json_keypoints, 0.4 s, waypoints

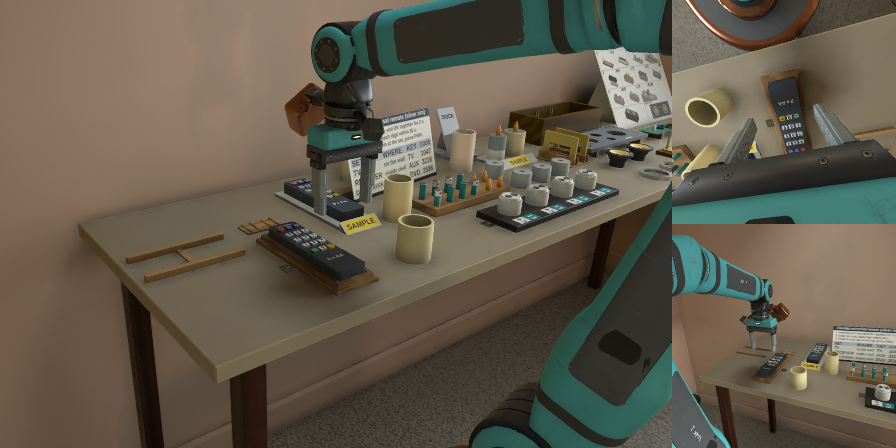R 381 169 135, 0 0 -100, -32 95 0, 80. Camera -440 479 470, 86 -31 -39, -33 -94 3
{"arm": {"points": [381.7, 169.0, 255.1, 397.4, 121.3, 135.1, 364.9, 216.1, 135.0]}}

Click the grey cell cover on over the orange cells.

{"done": true}
